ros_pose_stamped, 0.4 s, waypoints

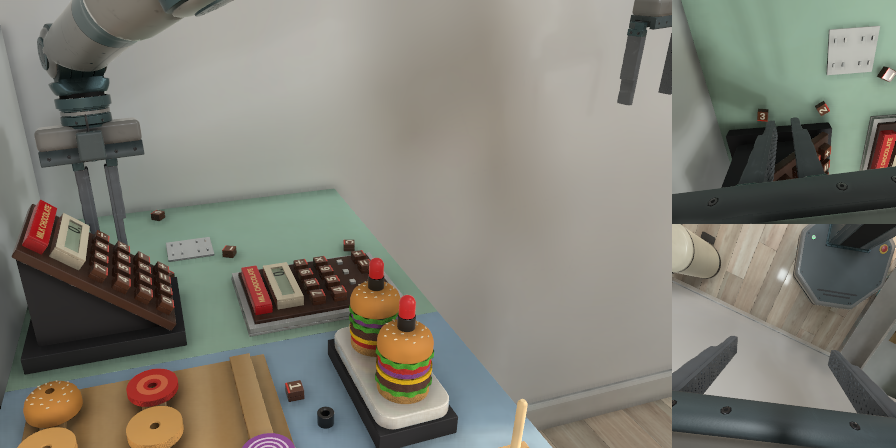R 317 -306 201, 0 0 -100, 0 100 0, 128. L 548 624 74, -17 3 -99, -24 -97 1, 21. Base. Camera -257 807 460, 74 -52 -43, -58 -81 0
right_pose: {position: {x: 0.3172, y: -0.3064, z: 0.2009}, orientation: {x: 0.000, y: -1.000, z: 0.001, w: 0.001}}
right_gripper: {position: 0.1280}
left_pose: {position: {x: 0.5484, y: 0.6244, z: 0.0735}, orientation: {x: -0.989, y: 0.119, z: 0.086, w: 0.005}}
left_gripper: {position: 0.0207}
base: {forward: 0.0000, left: 0.0000, turn_left: 0.000}

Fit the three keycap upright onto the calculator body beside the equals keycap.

right_pose: {position: {x: 0.3171, y: -0.3066, z: 0.2002}, orientation: {x: 0.000, y: -1.000, z: 0.000, w: 0.000}}
left_pose: {position: {x: 0.5536, y: 0.6604, z: 0.0520}, orientation: {x: -0.966, y: 0.238, z: 0.101, w: 0.023}}
